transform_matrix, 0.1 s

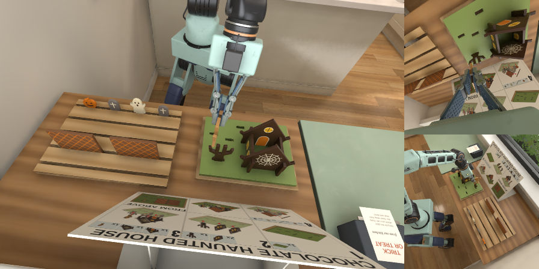R 450 256 167, 32 6 -95, -20 98 0, 7. Camera 772 340 545, -54 -21 -81, -45 89 7
matrix: -0.926 -0.200 0.320 0.450 -0.191 0.980 0.061 0.256 -0.326 -0.005 -0.945 0.167; gripper: 0.007

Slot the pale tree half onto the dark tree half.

matrix: -0.886 -0.343 0.313 0.447 -0.323 0.939 0.114 0.273 -0.333 0.000 -0.943 0.161; gripper: 0.000
